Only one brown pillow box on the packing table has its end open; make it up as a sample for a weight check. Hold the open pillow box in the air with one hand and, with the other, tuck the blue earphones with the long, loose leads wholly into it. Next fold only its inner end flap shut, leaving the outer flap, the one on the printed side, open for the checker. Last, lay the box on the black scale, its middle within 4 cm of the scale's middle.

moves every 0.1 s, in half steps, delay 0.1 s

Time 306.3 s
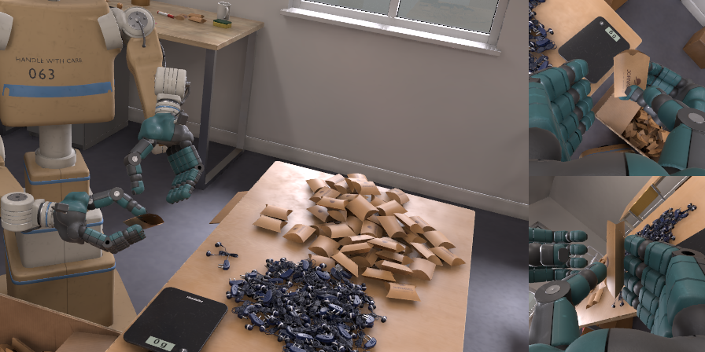C525 R448689567600500502501576435022t500473680i543520684m514520684r486520684l457520684e333687635 L462674581503579439413472460068t500549681i543455683m514455683r486455683l457455683e452678681

R498496500 L581544508528466515500t500488500i500512500m500512500r500512500l500512500
R496492496496502498500 L583554506532458517500t500488500i500511500m500511500r500511500l500511500
R495486490488506497500 L582560512534454519500t500497499i500501500m500501500r500501500l500501500
R495480484480510498500 L580564519534450517500t500495499i500501500m500501500r500501500l500501500
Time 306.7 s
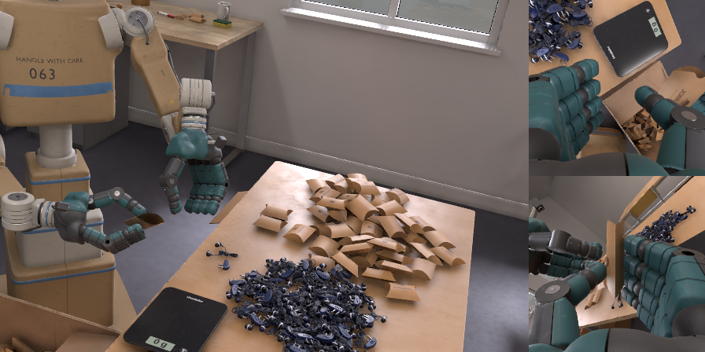C525 R448688566600500500500574432022t500473680i543520684m514520684r486520684l457520684e333687635 L481686583505592460433474430045t500538681i543467683m514467683r486467683l457467683e461669678

R494474476470514497500 L575568529536448515500t500496499i500502500m500502500r500502500l500502500
R493466467459518494500 L570568540535448513500t500498500i500501500m500501500r500501500l500501500
R492462457451522493500 L563566546533450511500t500497500i500501500m500501500r500501500l500501500
R492458453447526493500 L553566549529454509500t500497500i500502500m500502500r500502500l500502500
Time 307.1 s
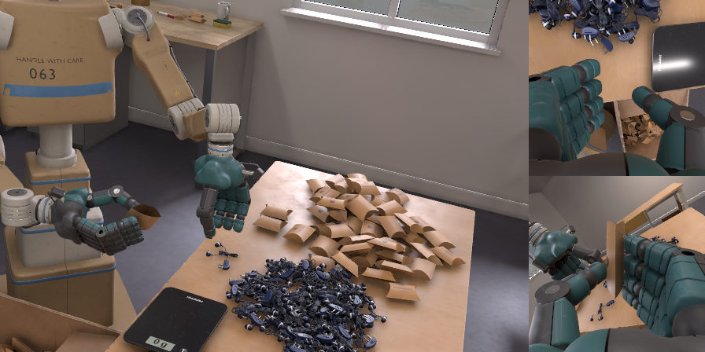C525 R447683559599495490494555417022t500473680i543520684m514520684r486520684l457520684e333687635 L495700590505599485463488408042t500536680i543468683m514468683r486468683l457468683e464662674

R491458451445528493500 L543562546525462506500t500498500i500501500m500501500r500501500l500501500
R493456448443528491500 L530558541520470504500i500501500m500501500r500501500l500501500
R491456447443526491500 L515554527512482501500t500499500
R491456447443528493500 L503546514506492499500t500497500i500501500m500501500r500501500l500501500
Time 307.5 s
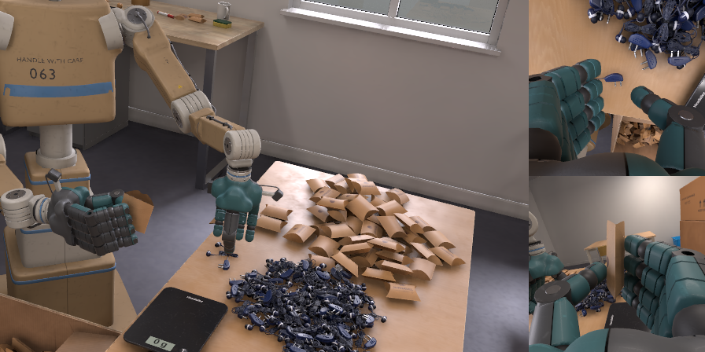C525 R446674547595481475478517404022t500473680i543520684m514520684r486520684l457520684e334685634 L504715599500600504489504401039t500534680i543469683m514469683r486469683l457469683e467655671

R491456449443528493500 L496526504t500499500i500500501m500500501r500500501l500500501
R493458452445526493500 Lt500497500i500501500m500501500r500501500l500501500
R492464461455522494500 Lt500501500
R491472471467518495500 Li500501500m500501500r500501500l500501500
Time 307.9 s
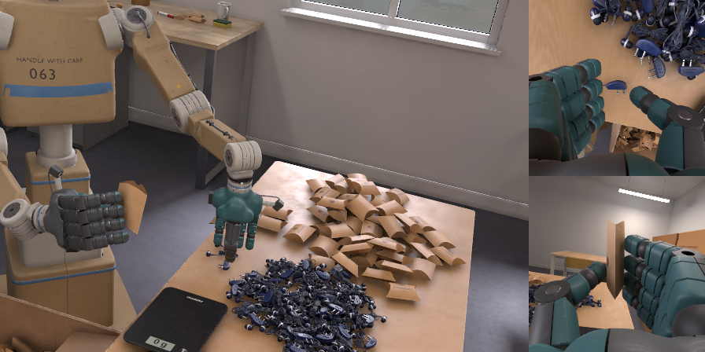C525 R445665535587463468458477412022t500473680i543520684m514520684r486520684l457520684e339675624 L505720599500600506491506401037t500532680i543469683m514469683r486469683l457469683e466655670

R492476479474514496500
R494476480476512496500
R493478489482510498500
R492484499
